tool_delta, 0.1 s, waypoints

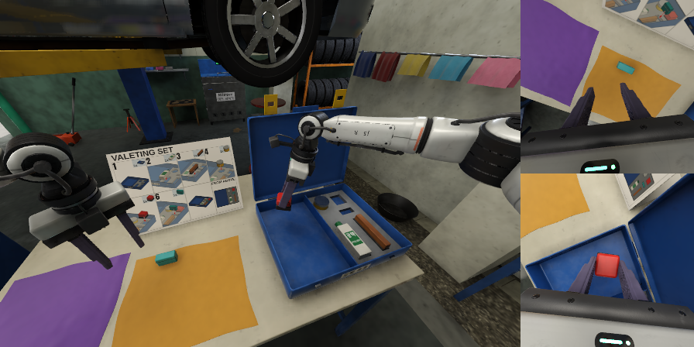R 80 411 419, -20 98 3, 22 1 98, 47. L -323 391 221, 0 100 0, 65 0 76, 56. Base. Camera 559, 0 59 81, 100 0 0

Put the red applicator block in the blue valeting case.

R425558487490499539490 L500499500500500501500 B500500501
